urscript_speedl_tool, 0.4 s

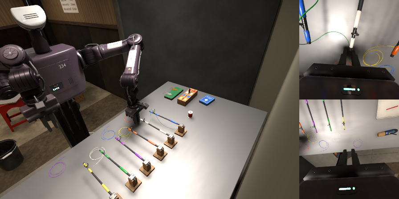R -423 415 462, 0 100 0, -67 0 -74, 14. L -141 670 746, 0 100 0, -59 0 -80, 14. Base. Camera 1545, -5 57 82, 100 9 0

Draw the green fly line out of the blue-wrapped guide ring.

speedl(in_tool([-0.001, 0.000, 0.000, 0.00, 0.00, 0.00]), a=5) # right
rq_move(223) # right
speedl(in_tool([0.001, 0.000, 0.041, 0.00, 0.00, 0.00]), a=5) # left
rq_move(223) # left
set_base([0.000, 0.000, 0.000])
